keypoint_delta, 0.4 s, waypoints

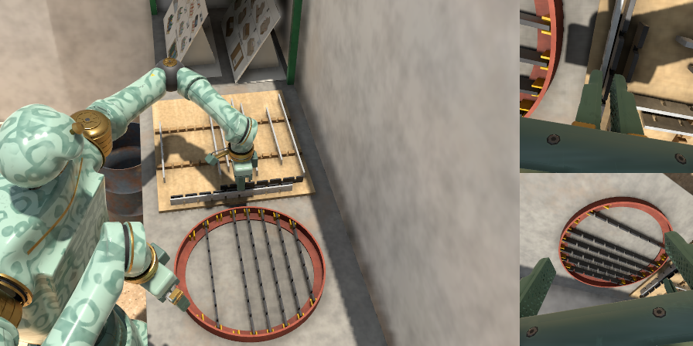R -159 864 501, 14 96 24, -80 -3 60, 110. L -20 1111 980, 0 100 1, -18 -1 98, 10. Base. Camera 1176, 2 74 68, 100 -3 0

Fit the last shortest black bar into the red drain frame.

R501501500500499500500499500 L564502539501499499501499499 B500500500
